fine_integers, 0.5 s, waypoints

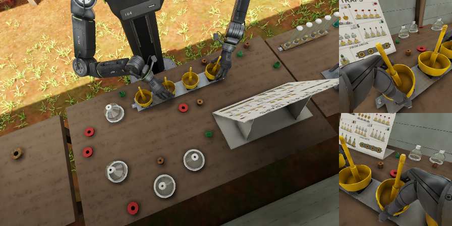R 468 -11 49, -4 52 -85, 100 7 0, 81, tips 14 -15 102, 18 83 106, 3 79 106, -10 78 102, -23 79 90. L 469 237 53, -9 -53 -85, -99 16 0, 81, tips 14 13 102, 17 -82 106, 4 -78 106, -11 -77 102, -23 -77 91. Base. Camera 915 -108 841, -38 7 -92, 36 93 -8
46816,-1089,4864,-18316,-19741,-5187,8060,1387,-1503,10163,1798,8263,10631,296,7887,10572,-1046,7774,10203,-2308,7858,9009,46925,23731,5267,17258,-20352,5029,8060,1353,1350,10200,1684,-8188,10593,386,-7822,10563,-1062,-7711,10186,-2324,-7736,9088,0,0,0

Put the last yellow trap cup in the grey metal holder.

46868,-1090,4799,-18317,-19747,-5204,6836,1362,-15,10590,1739,7534,10808,292,7187,10534,-1034,7822,10206,-2308,7862,9007,46872,23311,4525,17295,-20370,4927,6683,1197,30,10535,1763,-7755,10744,343,-6974,10523,-1058,-7719,10185,-2345,-7858,9036,0,6,1
